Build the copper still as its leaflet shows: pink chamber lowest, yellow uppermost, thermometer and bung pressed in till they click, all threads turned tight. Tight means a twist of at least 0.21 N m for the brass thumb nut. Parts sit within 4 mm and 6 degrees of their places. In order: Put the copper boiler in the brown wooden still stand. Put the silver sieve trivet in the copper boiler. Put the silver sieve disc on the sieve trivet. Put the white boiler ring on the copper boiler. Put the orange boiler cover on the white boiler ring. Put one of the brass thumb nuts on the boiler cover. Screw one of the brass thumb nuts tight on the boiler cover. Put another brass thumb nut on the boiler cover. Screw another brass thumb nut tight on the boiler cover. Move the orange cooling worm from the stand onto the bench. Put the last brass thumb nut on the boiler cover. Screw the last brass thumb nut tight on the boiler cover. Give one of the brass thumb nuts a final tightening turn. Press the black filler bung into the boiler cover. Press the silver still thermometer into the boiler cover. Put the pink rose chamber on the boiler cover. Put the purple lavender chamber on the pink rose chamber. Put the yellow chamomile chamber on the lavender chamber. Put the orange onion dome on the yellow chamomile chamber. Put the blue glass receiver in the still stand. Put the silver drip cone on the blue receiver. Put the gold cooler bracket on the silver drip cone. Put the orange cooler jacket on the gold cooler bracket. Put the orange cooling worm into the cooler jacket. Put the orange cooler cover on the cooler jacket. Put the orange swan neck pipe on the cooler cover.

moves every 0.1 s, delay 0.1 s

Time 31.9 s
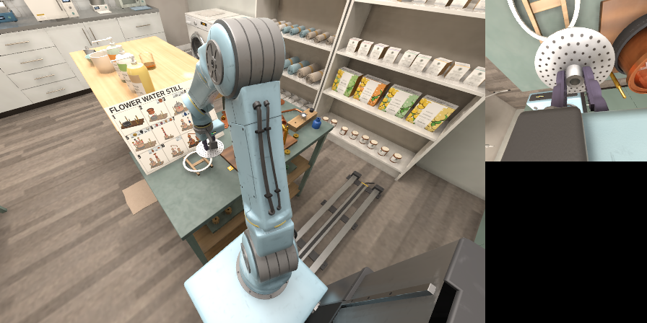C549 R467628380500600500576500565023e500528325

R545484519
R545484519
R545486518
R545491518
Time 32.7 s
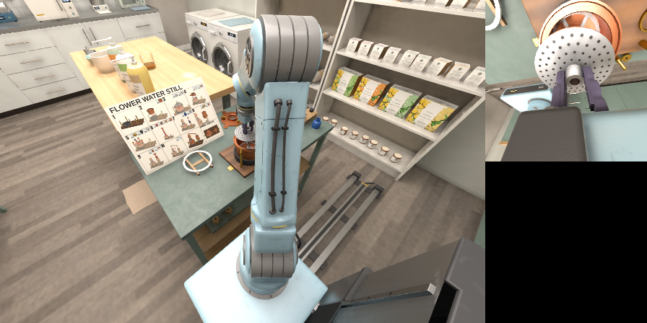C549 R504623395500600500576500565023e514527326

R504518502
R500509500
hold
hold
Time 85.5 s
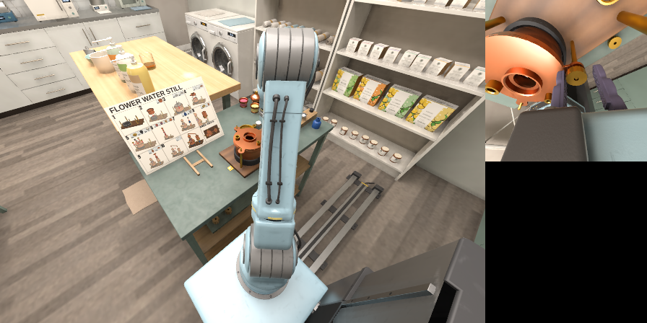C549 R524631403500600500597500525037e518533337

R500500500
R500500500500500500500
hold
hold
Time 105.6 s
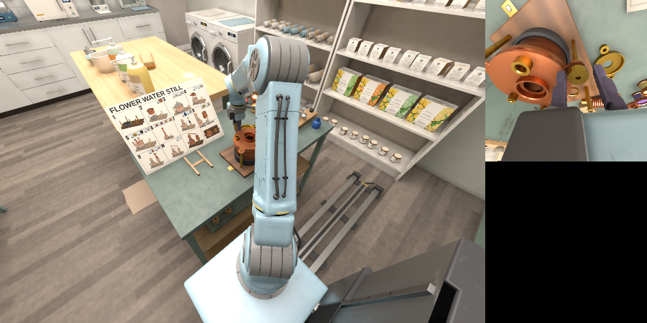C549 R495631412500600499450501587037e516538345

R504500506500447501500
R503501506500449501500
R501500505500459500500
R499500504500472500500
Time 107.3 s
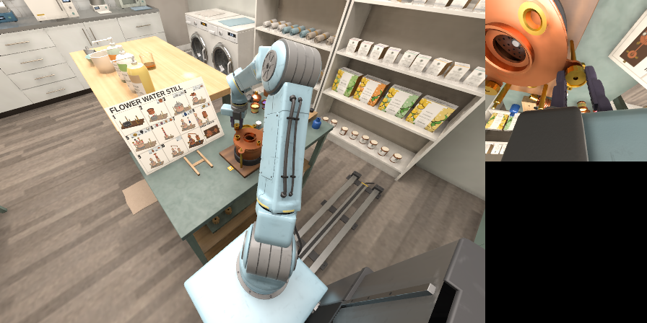C549 R496631414500600499407500537026e523541348

R497500495500553500500
R496500496500553500500
R495500497500553500500
R495500498500553500500
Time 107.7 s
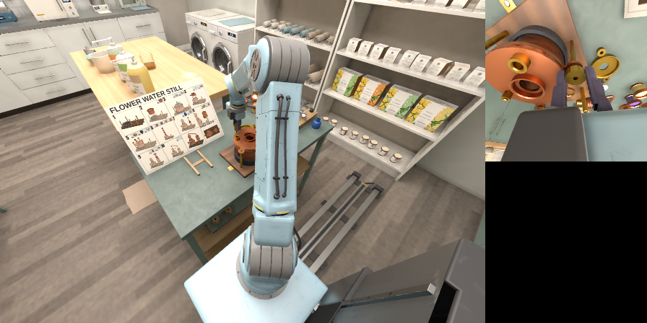C549 R494631412500600499462500592026e517539345

R495500499500553500500
R495500500500552500500
R495500502499553500500
R495500503499553500500
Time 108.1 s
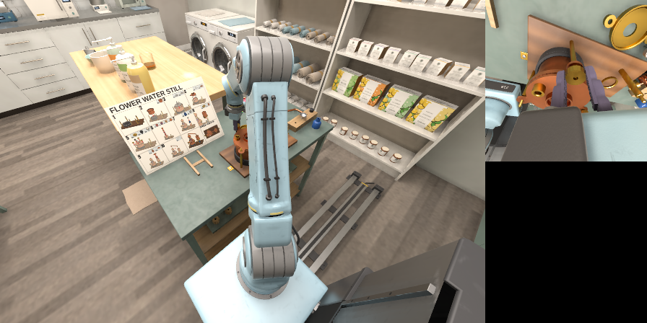C549 R492631412500600500540500592026e509538344

R496500504500553500500
R496500505499553500500
R497500505499553500500
R499500506500553500500
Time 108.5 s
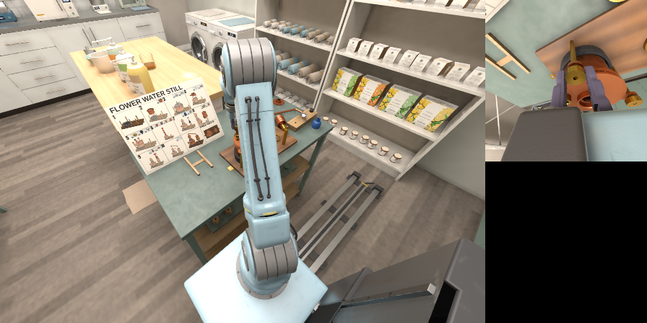C549 R490631414500600499594500533026e502539344

R500500506500552500500
R501500506499553500500
R502500506499553500500
R503500505500552500500e489505502
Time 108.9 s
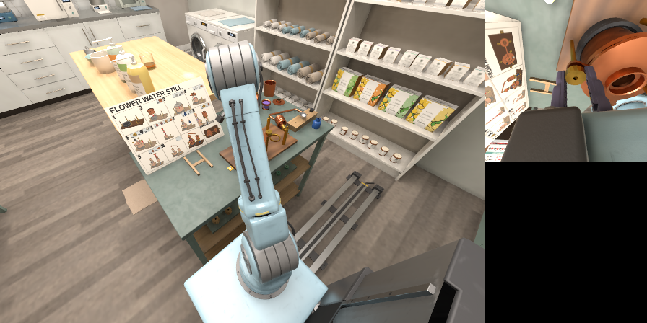C549 R490631416500600499593500464026e494541345

R504500504500552500500
R505500504500553500500
R505500503500553500500
R506500502500552500500
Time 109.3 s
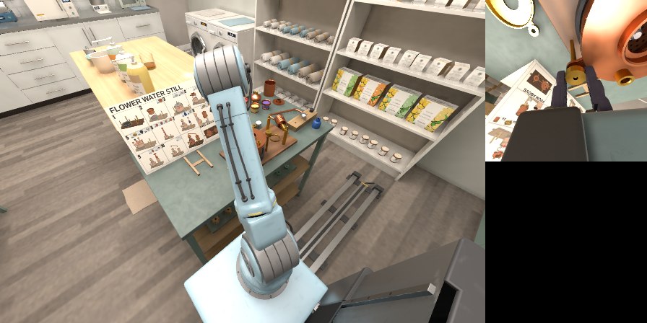C549 R492631418500600500529500404026e489543345

R506500500499553500500
R506500499499553500500
R506500498500553500500
R505500497500553500500
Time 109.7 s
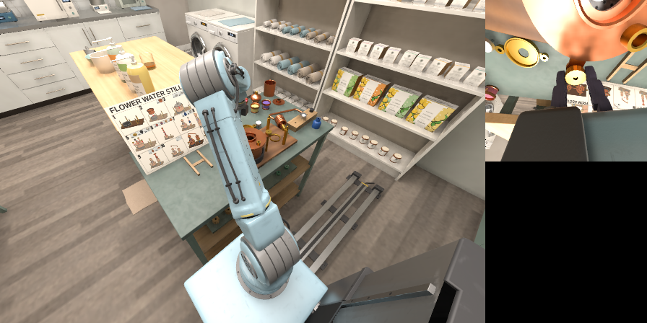C549 R495631418500600500450500413026e481546345

R504500496499552500500
R503500495499553500500
R502500495500552500500
R501500494500552500500
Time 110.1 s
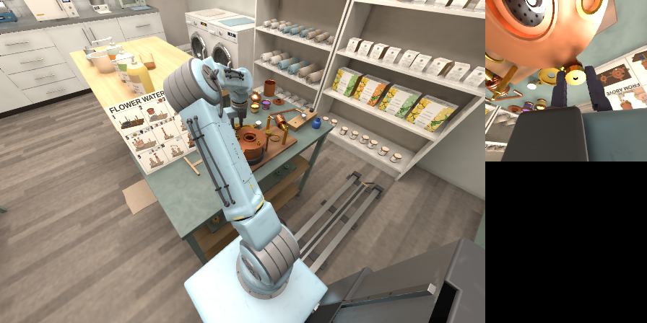C549 R496631416500600499403500476026e473550344

R500500494500553500500
R499500494499552500500
R498500496499541500500e478518500
R498501497500527500500e479520501
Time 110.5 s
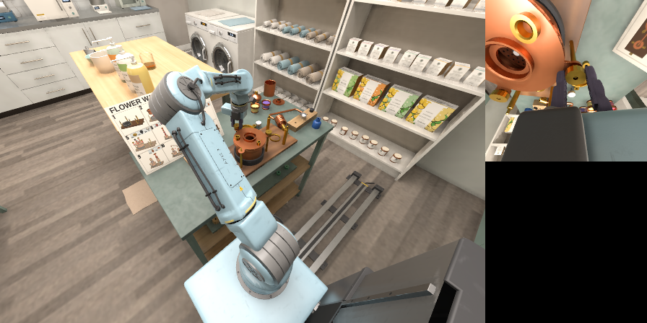C549 R496631413500600499414500551026e463556343

R499500499500514499500
hold
R500500500500500500500
hold
R500500500500500500511
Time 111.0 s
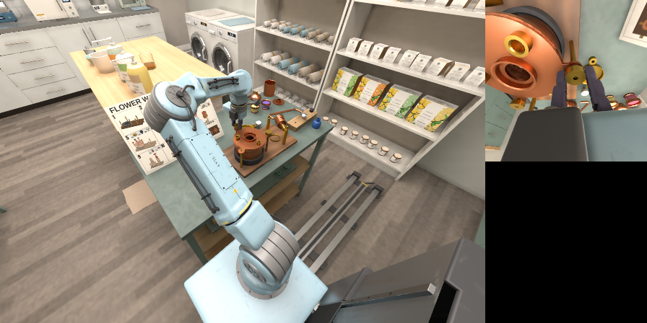C549 R496631413500600500425500566026e457561344

hold
hold
hold
R500501500500497500500
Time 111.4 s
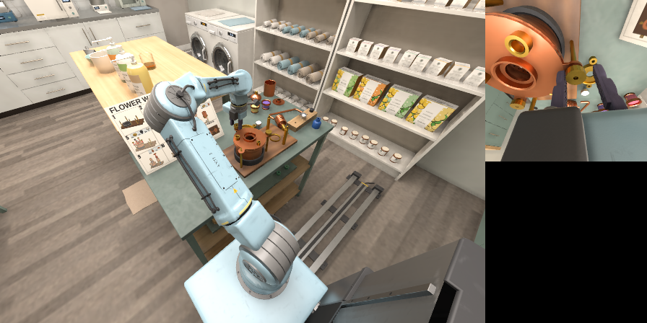C549 R496631413500600499425500566037e457561344

R502501501500486500500
R503500502500473500500
R504500504500460500500
R502499506500452500500
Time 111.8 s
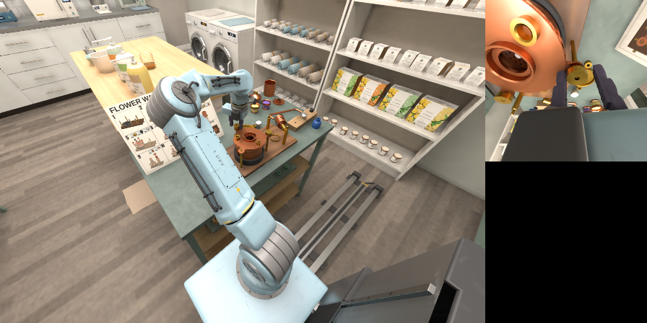C549 R497631414500600499409500541037e460559344

R501499508500448500500
R499499508500447500500
R498500507500447501500
R496500506500448501500
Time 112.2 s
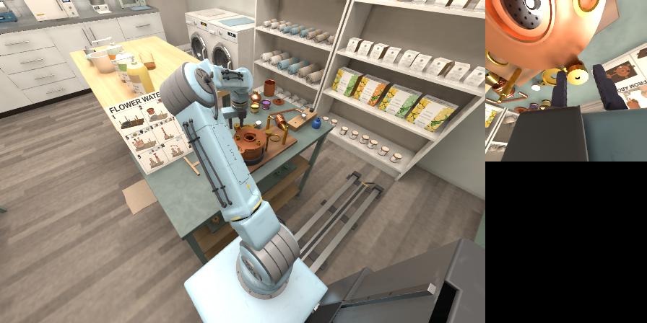C549 R497631417500600499407500463037e470552345

R495500505501448500500
R494499504501448500500
R494500503500448500500
R493500502500447500500
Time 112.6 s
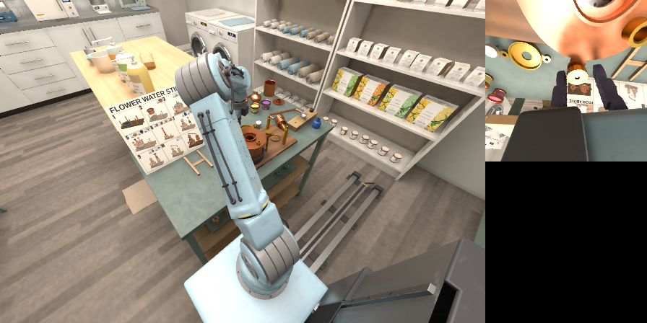C549 R494631419500600500462500408037e479547345

R493500500500447500500
R493499498500447500500
R493500497500448500500
R494500496500448500500
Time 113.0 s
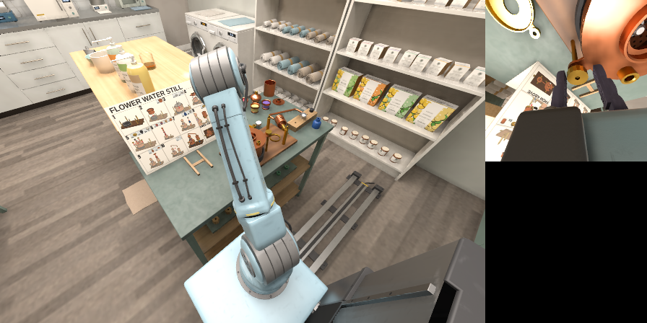C549 R491631419500600500541500409037e486544345

R495500495500447500500
R496500494500448500500
R497500493500448500500
R499500493500448500500
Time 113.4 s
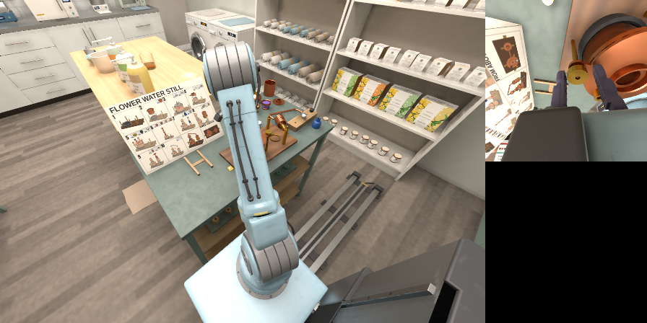C549 R489631416500600499594500467037e493541345

R501500493500448500500
R502500492500447500500
R503500493501447500500
R504500494501448500500
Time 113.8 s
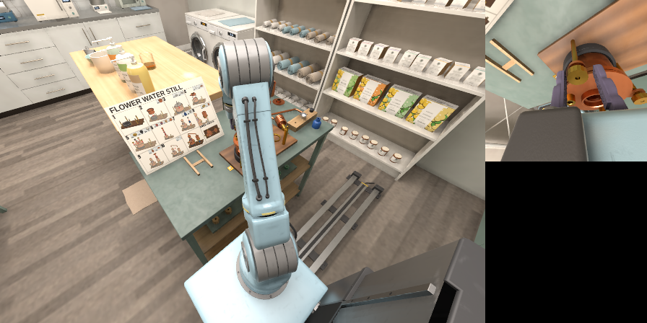C549 R489631413500600499589500545037e500539344

R506500495500447500500
R507500497500447500500
R507500498500447500500
R507500499500447500500
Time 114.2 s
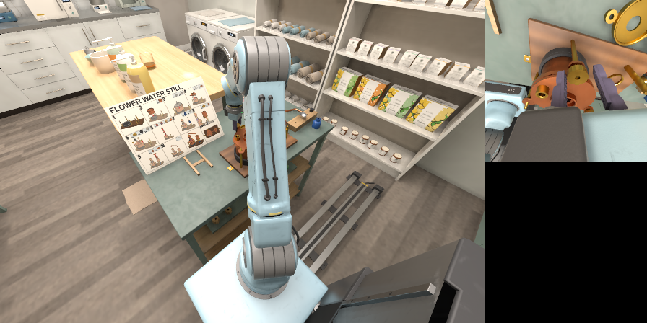C549 R492631411500600500528500596037e508538343

R507500501500448500500
R508500502500447500500
R507500503500447500500
R506500505500448500500
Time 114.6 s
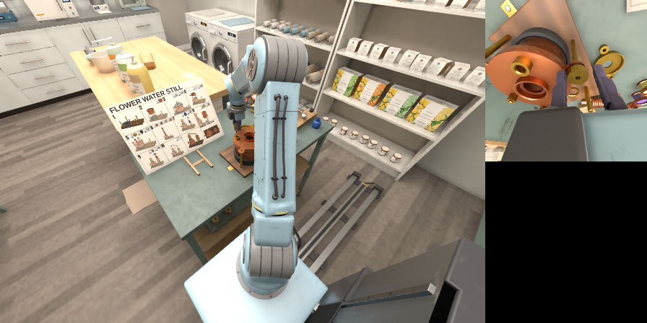C549 R495631412500600499450501587037e515538344

R505500506500448501500
R503500506500449501500
R501500505500459500500
R498500504500473500500
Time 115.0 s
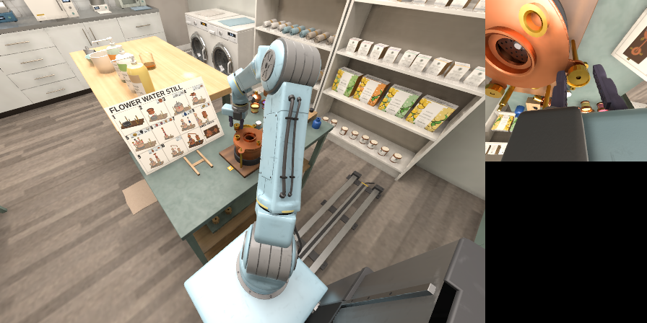C549 R497631414500600500404500527037e523540347

R498500502500486500500
R500501501500496500463
R500500500
hold
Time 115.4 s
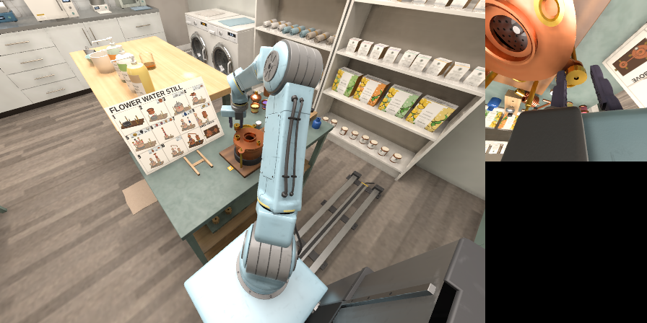C549 R496631415500600500400500509029e524542348

hold
hold
hold
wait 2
R501500498500513500500
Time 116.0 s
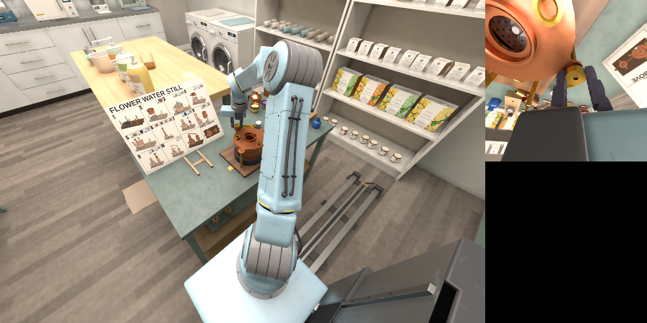C549 R496631415500600500400500509026e524542348

R500500497500528500500
R499500495499541500500
R498500495499549500500
R497500495500553500500
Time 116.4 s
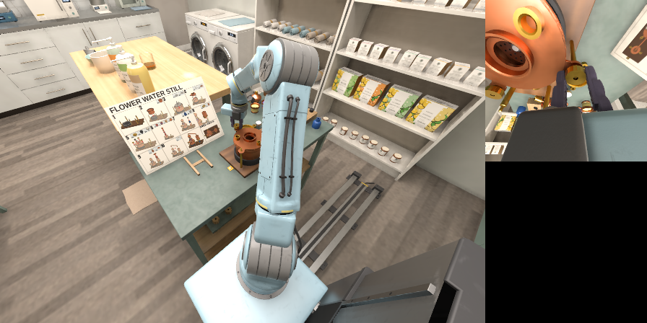C549 R496631414500600499411500545026e521540347

R496500496500553499500
R495500497500553499500
R494500498500554500500
R494500499500553500500
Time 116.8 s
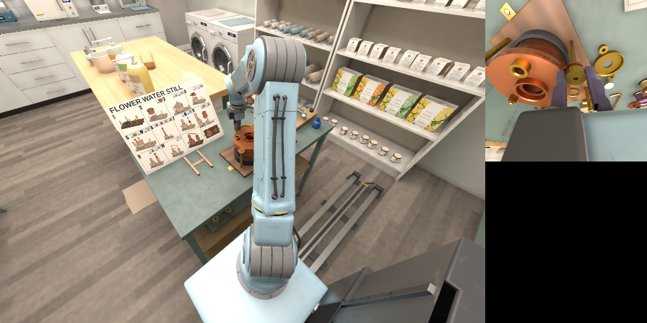C549 R494631412500600500471500596026e514538345

R494500500499553500500
R494500502499552500500
R495500503500552500500
R495500504500553500500
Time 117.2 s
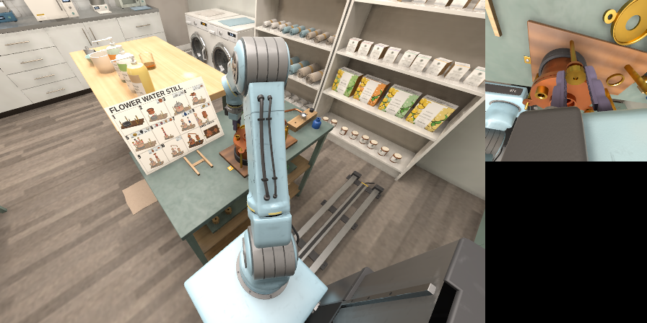C549 R491631412500600499549501587026e506538344

R496500505499553500500
R497500506499553500500
R498500506499554500500
R500500506500553500500
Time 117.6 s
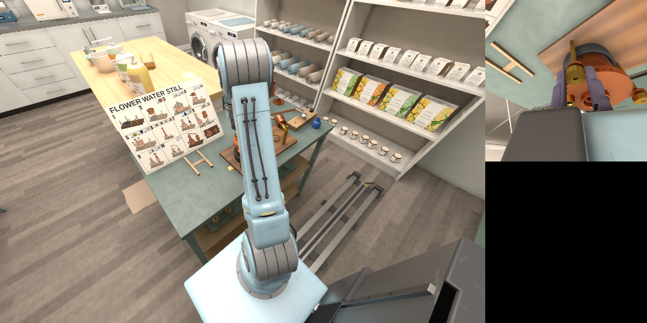C549 R490631414500600499597500524026e499539344

R501500506500552500500
R502500506500552500500
R503500506500553500500
R504500505500553500500
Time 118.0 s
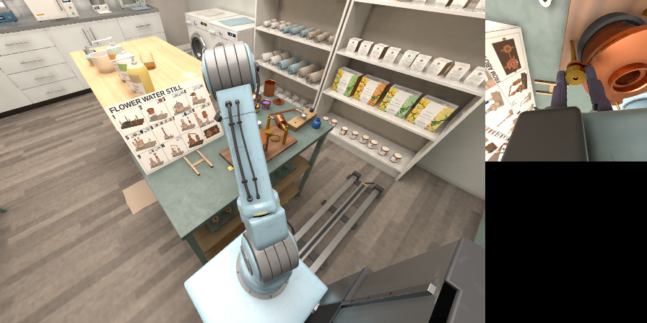C549 R490631417500600500584500446026e492541344

R505500504499552500500
R506500503499553500500
R506500502500553500500
R506500500500552500500
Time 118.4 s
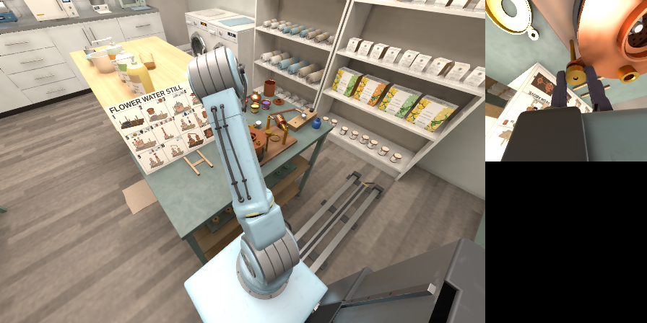C549 R492631418500600499519499402026e485545345

R506500499500552500500
R506500498500553500500
R505500497499553500500
R504500496499552500500
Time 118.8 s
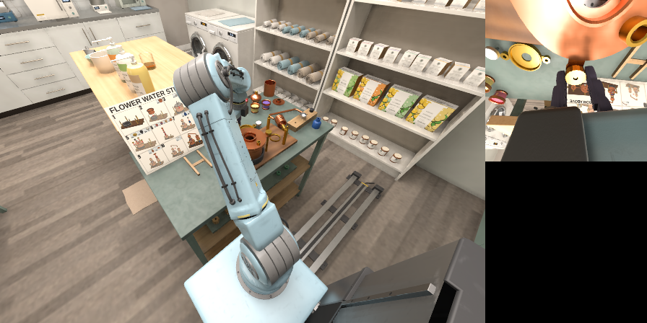C549 R495631418500600500442500419026e477548345

R503500495499553500500
R502500494500553500500
R501500494500552500500
R500500494499552500500
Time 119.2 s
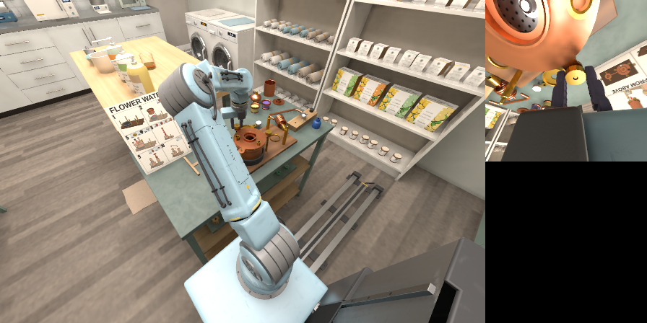C549 R496631416500600500401500486026e468553344

R499500494499550500500
R498500495500540500500
R498500497500528499500e484515500
R499500498500514499500
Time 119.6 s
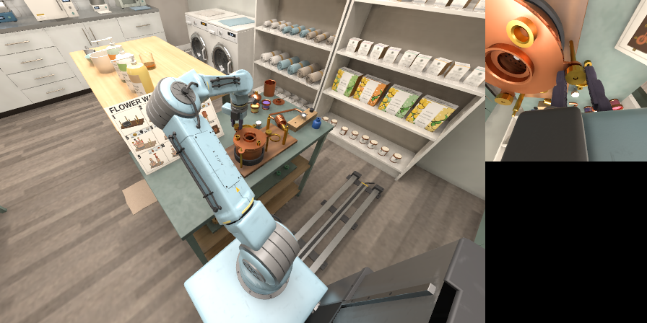C549 R496631413500600500417500556026e459560344

R499500499500504500500
R500500500
hold
R500500500500500500511
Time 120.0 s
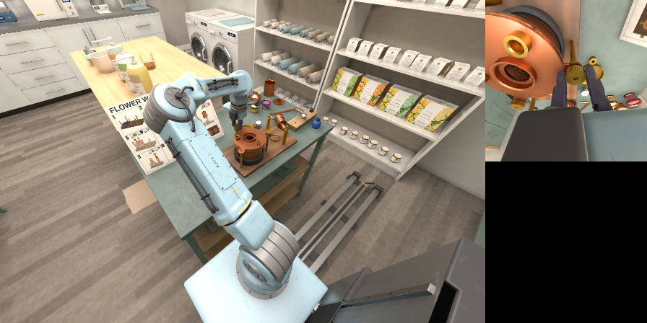C549 R496631413500600500425500566026e456562344

hold
hold
hold
R500500500500497500500
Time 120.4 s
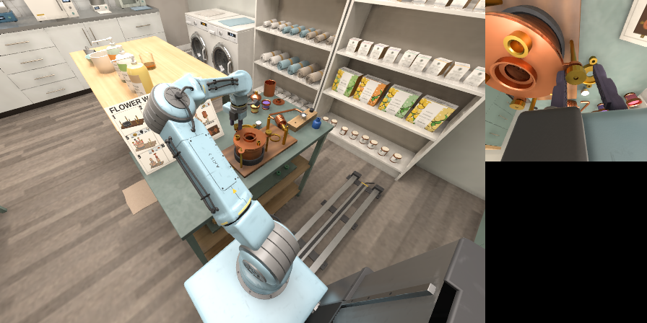C549 R496631413500600500425500566037e456562344

R501500501500486500500
R503500502500473500500
R504500504500460500500
R503500506500451500500
